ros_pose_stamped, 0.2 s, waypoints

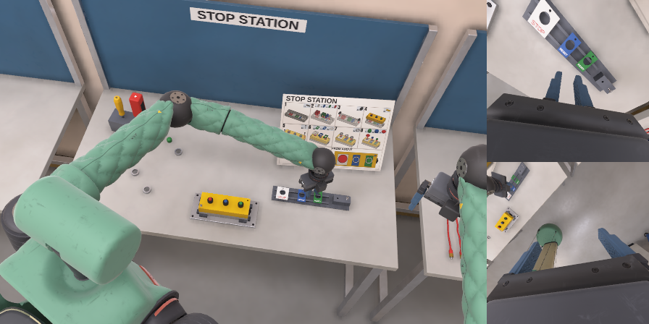R 605 -533 650, 0 0 -100, 0 -100 0, 110. L 801 -181 108, -1 0 -100, 86 -51 -1, 24. Base. Camera 1 -429 1525, 45 31 -84, 59 -80 2
right_pose: {position: {x: 0.6046, y: -0.5334, z: 0.6496}, orientation: {x: -1.000, y: 0.000, z: 0.001, w: 0.000}}
right_gripper: {position: 0.1100}
left_pose: {position: {x: 0.8008, y: -0.1809, z: 0.1078}, orientation: {x: -0.869, y: -0.494, z: 0.002, w: 0.002}}
left_gripper: {position: 0.0239}
base: {forward: 0.0000, left: 0.0000, turn_left: 0.000}

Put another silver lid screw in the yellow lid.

right_pose: {position: {x: 0.6049, y: -0.5337, z: 0.6494}, orientation: {x: -1.000, y: 0.000, z: 0.001, w: 0.000}}
left_pose: {position: {x: 0.8337, y: -0.2186, z: 0.1049}, orientation: {x: -0.900, y: -0.436, z: -0.002, w: -0.001}}
